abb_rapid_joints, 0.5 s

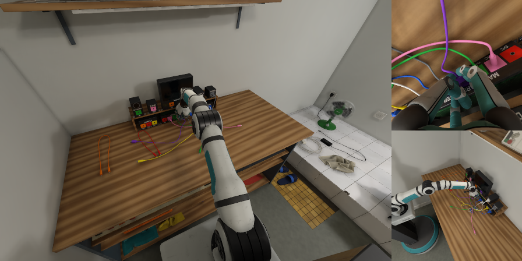R joints 10 64 45 8 52 -17, 867 -114 43, 34 5 -94, 94 5 35, 30, tips 0 28 100, 10 -3 146, 16 11 147, -16 14 148, -8 -3 146. Torso joints 582. Base. Camera 18 152 734, 67 -30 -68, -41 -91 0
MoveAbsJ [10.0,63.8,44.5,7.9,52.5,-16.9], vmax, fine, tool0;
g_MoveTo 29.6;
Set_thumb [0.0,27.8,99.6];
Set_index [10.1,-3.0,146.3];
Set_middle [16.5,10.6,146.6];
Set_ring [-15.8,13.8,147.7];
Set_little [-8.2,-2.7,146.1];
Set_torso [582.0];
Set_base [0.0,0.0,0.0];

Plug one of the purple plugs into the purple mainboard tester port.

MoveAbsJ [10.0,65.1,42.7,8.5,52.5,-17.7], vmax, fine, tool0;
g_MoveTo 13.2;
Set_thumb [0.0,27.7,99.0];
Set_index [9.1,-3.0,147.3];
Set_middle [4.4,7.0,142.2];
Set_ring [-7.7,13.1,145.7];
Set_little [-0.5,0.5,142.6];
Set_base [0.0,-0.2,0.0];
